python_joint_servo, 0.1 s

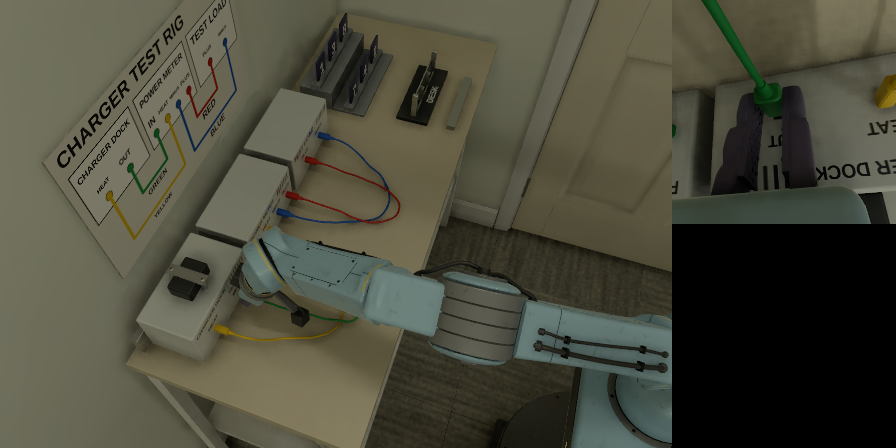R joints -26 60 -39 69 34 47 -33, 774 87 49, 39 0 -92, -1 100 0, 15. Torso joints 459. Camera 427 465 967, 23 -52 -82, -93 -36 -3
arm.servo_j([-0.459, 1.052, -0.677, 1.206, 0.597, 0.829, -0.580])
arm.gripper.move(0.015)
torso.move(0.459)

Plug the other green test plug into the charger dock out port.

arm.servo_j([-0.453, 1.066, -0.684, 1.175, 0.588, 0.847, -0.564])
arm.gripper.move(0.000)
